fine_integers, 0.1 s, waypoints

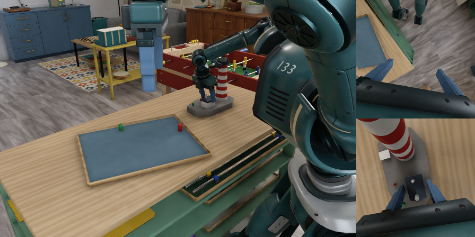R 246 -626 71, -22 -20 -95, -70 71 1, 55. L 383 163 452, 0 0 -100, 0 100 0, 110. Base. Camera 310 679 622, 5 -89 -45, -100 -5 -1
24558,-62579,7112,10818,-26356,1510,5495,38317,16304,45237,-2,31406,-9,11000,0,0,0

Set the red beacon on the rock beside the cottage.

25019,-62034,9133,10794,-26277,1593,5495,38324,16288,45262,-2,31405,-6,11000,-15,-8,-1
